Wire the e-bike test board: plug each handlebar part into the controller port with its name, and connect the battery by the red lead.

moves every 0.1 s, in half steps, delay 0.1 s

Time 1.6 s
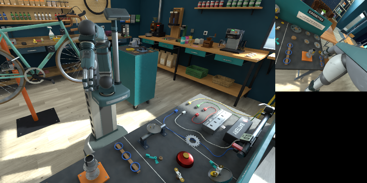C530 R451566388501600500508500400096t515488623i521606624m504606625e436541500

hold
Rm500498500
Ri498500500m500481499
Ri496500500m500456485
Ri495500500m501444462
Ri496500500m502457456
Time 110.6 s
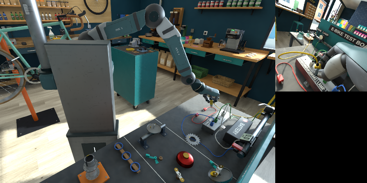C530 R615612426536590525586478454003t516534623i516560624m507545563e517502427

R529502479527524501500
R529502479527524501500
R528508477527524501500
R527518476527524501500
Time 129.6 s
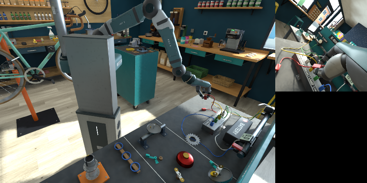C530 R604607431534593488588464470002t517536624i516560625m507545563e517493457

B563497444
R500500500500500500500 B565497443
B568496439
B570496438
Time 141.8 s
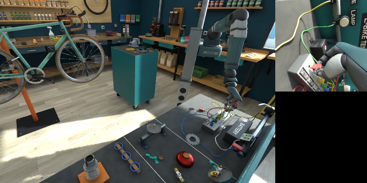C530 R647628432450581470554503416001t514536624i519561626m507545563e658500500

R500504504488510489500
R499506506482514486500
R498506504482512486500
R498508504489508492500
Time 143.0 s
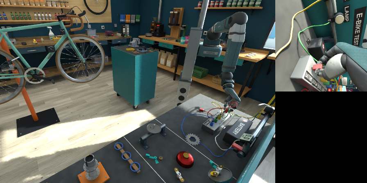C530 R647631433455582464545486412001t513537623i518561626m507545563e657505499

R494508506
R493508505
R493508501
R495510497
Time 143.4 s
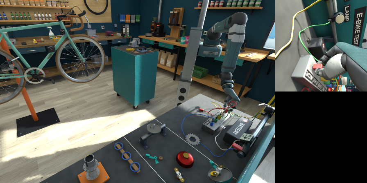C530 R647631433455582464545486412001t513538623i518562626m507545563e657505499

R497510496
R500510500
R502512505
R502514505
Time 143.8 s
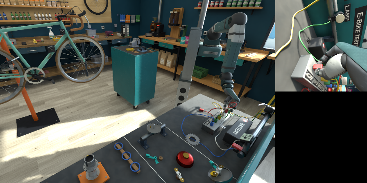C530 R647632433455582464545486412001t513538623i518562626m507545563e657505498

R500514504t506519493
hold
hold
hold
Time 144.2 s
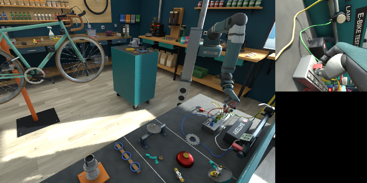C530 R647632433455582464545486412001t513538623i518562626m507545563e657506498

hold
R499504502
R500500500500500500500t505515495i501483494
R499500497t502505498i500494498
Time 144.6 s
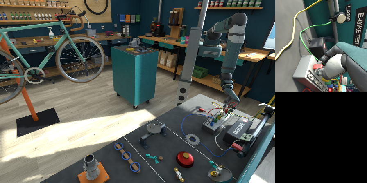C530 R647632433455582464545486412001t513537624i518562626m507545563e657506498

R500500496t500499500i500501500
Rt500497500i501504500
R499498497501498503500t500496500i501505500
R501492498503492511500t501491500i499508500m500499505
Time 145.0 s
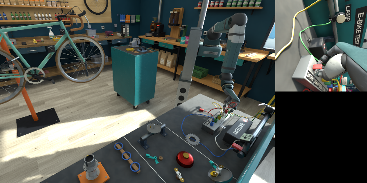C530 R647632433455582464545486412005t513534624i518564626m507545563e657506498

R502484501505484521500t502491500i498503500m500499506
R502480501504478527500t501494500i497501500m500500506
R502482501504480527500m500500506
R502490501504486518500m500500505
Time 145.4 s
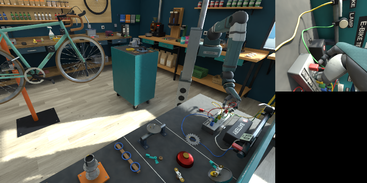C530 R647629432447575460557496418015t515526624i516568626m507544569e658503499

Rm500500502
Rt501500501m499500502
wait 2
R500498500m500500501
R501498498499502497500t500506500i500494500
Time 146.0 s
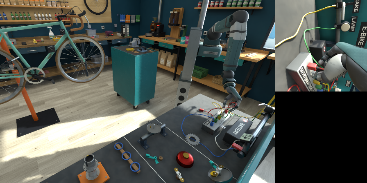C530 R647628432445573459560500420015t515525625i515568626m506544573e659502499

Rm500500501
Rt500506500i500494500
Rt500506500i501494500
Rt500505500i501494500
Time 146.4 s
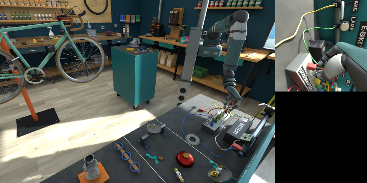C530 R647628432446574459559499420007t515531625i515563626m506544574e659502500

Rt500505500i501494500
Rt499506500i500494500
Rt500502499i500497499
Rt501507497i501492497m500500499
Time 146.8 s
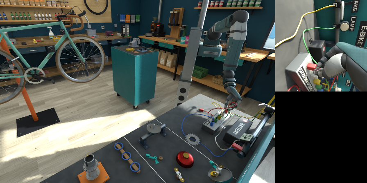C530 R647628432446574459559499420000t515536625i516557627m506544574e659502500

Rt501510497i502490497m500500497
Rt501511497i502489497
Rt501511497i502489497m500500497
Rt501512496i502488495m500500497
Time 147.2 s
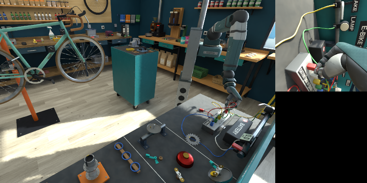C530 R647628432446574459559499420000t515538624i516556626m506544572e659502500

Rt501513496i502487495m500500497
Rt501514495i502486494m500500497
Rt501515495i502485494m500500497
R497506501t502516494i503484494
R496512500t502517494i503483493
R496516503t502518494i503482493
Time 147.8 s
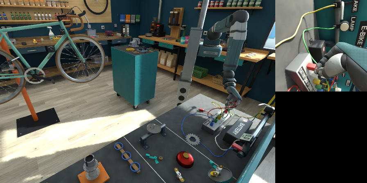C530 R647628432446573459559499420000t515539624i516555626m506544567e658502499

R498520504t503518493i504481492
R498522504t503519492i504480491
R496522503t503520492i504478491m500500499
R496524503t503521491i504478490
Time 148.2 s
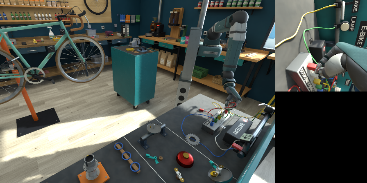C530 R647628432446573458559498420000t514539624i516555626m506544567e658503499

R496528503t504522491i505477490
R496528503504500500500t504523490i505476489m500500499
hold
Rt504525489i505474488m500500498
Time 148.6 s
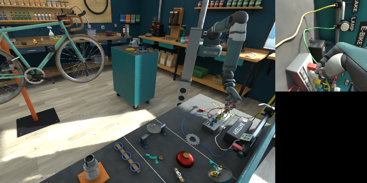C530 R647628432446572458559498420000t513539624i516555626m506544565e658504499

hold
R496526503t504526489i505473487
R496516503t504517493i504482492m500500502
R497506501t502500499i500500498m500498504
R499504502t500488500i498512500m500500506
R503502506t498487500i493516500m500500506
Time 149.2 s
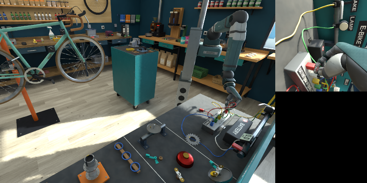C530 R647627432446573458559498419000t516537624i521554625m506543567e658502499

R510480510500498500500t499486500i496517500m500500506
R517458518496498498500t500494500i497509500m500500505
R511430522496502495500i498502500m500500502
R499408520498508492500i500498500m500500501
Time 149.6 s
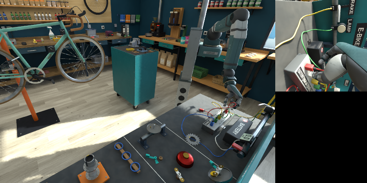C530 R650622435447573458560497420017t515524624i515571625m506543574e660495503

R486400518500512487500
R482408517500516482500
R477434517502520479500
R474466515504524475500
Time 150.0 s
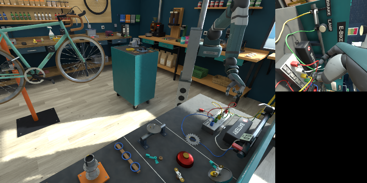C530 R647603439451578462551491415016t515525624i515569625m506543574e659478513

R472490514505526473500
R475502514507526474500
R475506514507526474500
R475506514505528473500
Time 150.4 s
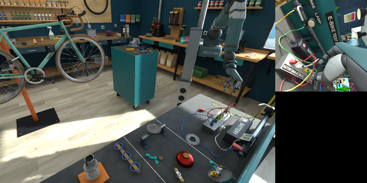C530 R643601442460588474533487406016t515525624i515569625m506543574e656476516

R475506514504528475500
R475508514504528475500
R476508515504528475500
R475506516503528477500
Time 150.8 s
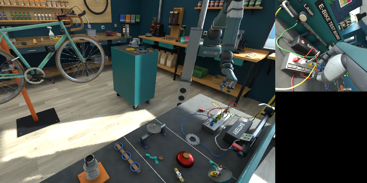C530 R638603445473595483511486402016t515525624i515569625m506543574e653475517

R474506515503528477500
R474508515503530477500
R475508514503530477500
R476508515503530477500
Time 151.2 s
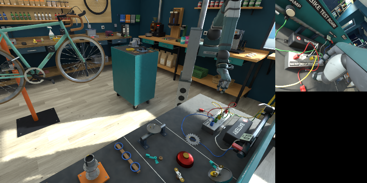C530 R634605449487599490488488401016t515525624i515569625m506543574e650475518

R474510518502530479500
R472514519502530479500
R469524520501530480500
R468532522501532480500
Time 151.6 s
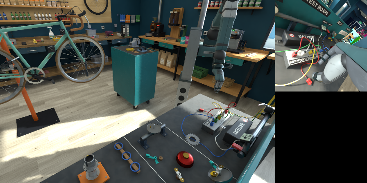C530 R629607452501600493465494406016t515525624i515569625m506543574e646477518

R464544526499532481500
R460554528498532483500
R458564532496530486500
R462566529495528488500
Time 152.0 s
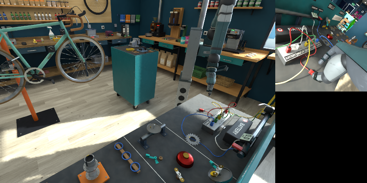C530 R623617457512599491445499417016t515525624i515569625m506543574e639484514

R469554524496522491500
R477538517497514494500
R487518511
R494506506500502500500
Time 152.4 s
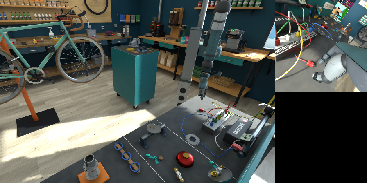C530 R617627461516598486434500425016t515525624i515569625m506543574e634491512

hold
hold
R505514491501494503500
R509528482503488506500
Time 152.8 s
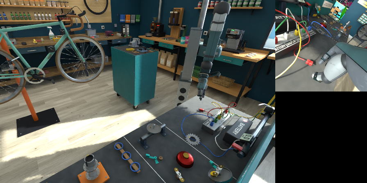C530 R617627462516598486433500425016t515525624i515569625m506543574e634491512

R512544473505484507500
R508548464505482507500
R495538454503488506500
R482524452
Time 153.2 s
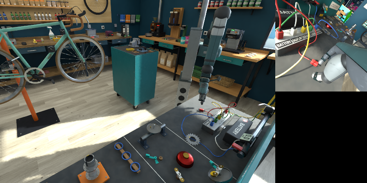C530 R619636456513599491442500418016t515525624i515569625m506543574e634500506

R483524464
R491530479500500500500
R497530489
R501524494500498500500
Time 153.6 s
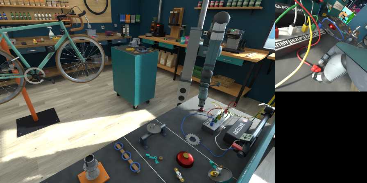C530 R616642449512599492443500418016t515525624i515569625m506543574e634507504

R503514499
hold
hold
Rt500504500i499497500
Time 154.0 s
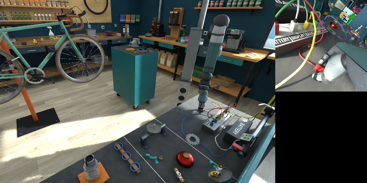C530 R616644449512599492444500417016t515525624i515569625m506543574e634509504

hold
Ri500497500
Rt500504500i500496500
hold
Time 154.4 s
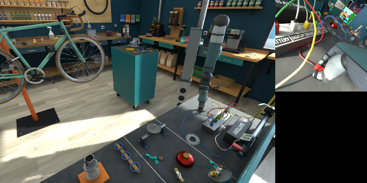C530 R616644449512599492444500417010t515529624i515566625m506543574e634509504

Rt500503500i500496500
Rt500503500i500496500
Rt500503500i500496500
Rt500503500i501496500
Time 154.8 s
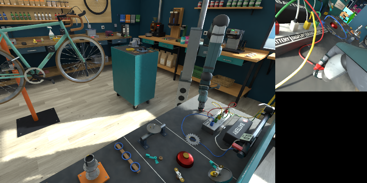C530 R616644449512599492444500417005t515532624i515562625m506543574e634509504

Rt500501500i500499500
Rt501505499i501495499m500500499
Rt501511497i502490497m500500497
R500500500501498503500t501515495i502485495
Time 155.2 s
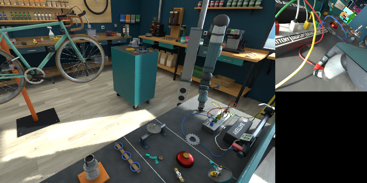C530 R616644449512599492444500417003t515533624i516560625m506543573e634509504

R501500498504488509500m500500497
R502502496508476515500t501515495i502485494m500500497
R504502497510468519500m500500497
R505502498511466522500m500500497
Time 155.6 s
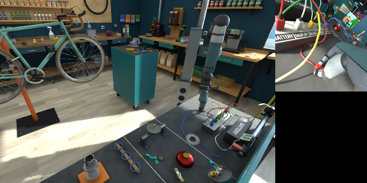C530 R616644448503600497456499410002t515534624i516560625m506543569e634508503

R505502498509466521500m500500497
R505502498508466523500
R504504500506466523500m500500497
R504504500506468523500
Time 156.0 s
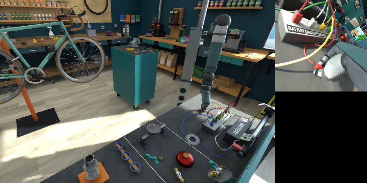C530 R616644448490599502476500403002t516534624i516560625m506544567e635508503

R505504503504468522500m500500497
R505504503503470524500
R505504503501470523500
R505506503501472523500m500501499
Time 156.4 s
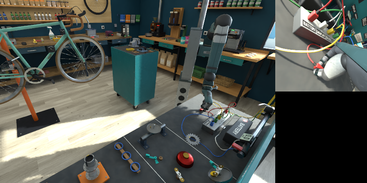C530 R617644448471596499501500400002t516535624i516560625m506544564e637508502

R505506503498474524500
R504506505498474524500
R504506505497476523500
R504506505497478523500
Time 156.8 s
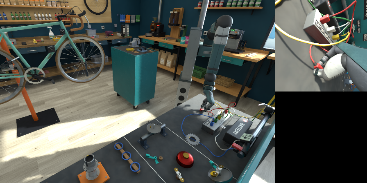C530 R617644448456590491519500402002t516535624i516560625m507544563e638510501

R503506506495478522500
R503506506494480524500
R504508505492482523500
R503508504492482523500
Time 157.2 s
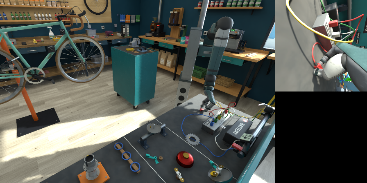C530 R617644448445581481532500405002t516535624i516560625m507545563e639513500

R502506505492484523500
R502506505490486522500
R503506504490486522500
R503506504490488522500
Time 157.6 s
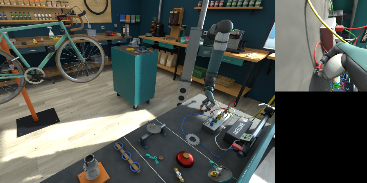C530 R617644449436571471541500409002t515535624i516560625m507545563e639516499

R501506503489488521500
R501504503490490519500
R501504503493494512500
hold
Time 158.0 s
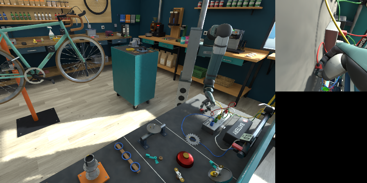C530 R617645449430560461548500412002t515535624i516560625m507545563e640521498

hold
hold
hold
hold
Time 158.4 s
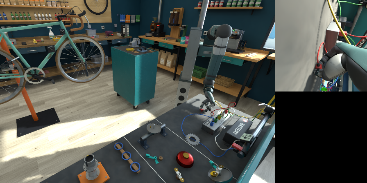C530 R617645449429559461549500413002t515535624i516560625m507545563e640522498

hold
hold
hold
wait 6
R478496486500504500500t502517494i503482494
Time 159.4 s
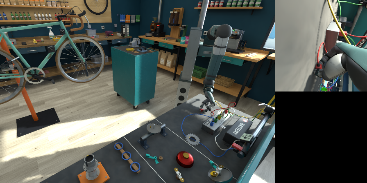C530 R617645449429559461549500413002t515535624i516560625m507545563e640522498

R456490472500506500500t502520493i504479492
R441486462500508500500
R435486461500508500500t502520492
R433486460500510500500
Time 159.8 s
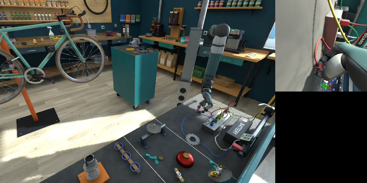C530 R607643442427559465544500410002t514535624i519559625m507545563e636521500

R433482460498510499500t505520492i501479491
R439470461497512494500
R451458465494514486500
R476444476490516476500
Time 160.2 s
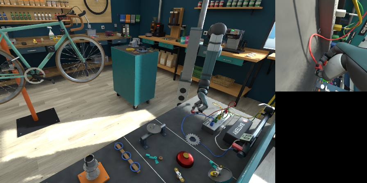C530 R595638435427561469537497407002t513535624i518559625m507545563e632521501

R499438488486518472500
R512436495485518469500t506521492
R515438497485518469500
R515438497487518468500
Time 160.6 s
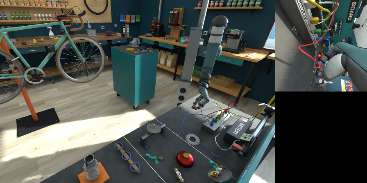C530 R596625433438573471521480404002t515535624i517559625m507545563e632507505

R515438497487518468500
R515438497486518470500
R516440495486516470500
R520444492487516468500
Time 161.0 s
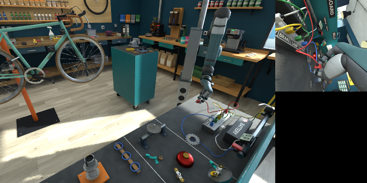C530 R600612432452583470504468405002t516535624i517559625m507545563e635496508

R525452491488516467500
R533460488488516467500
R540466485489514465500
R545472479491512466500
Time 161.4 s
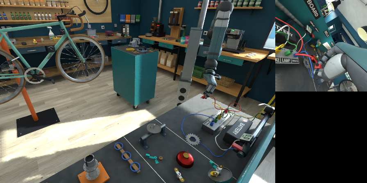C530 R607604429470590467485462409002t516535624i517559625m507545563e638489511

R550478479492512464500
R551480477492512464500
R552482478494512465500t505521492
R552482478494512465500
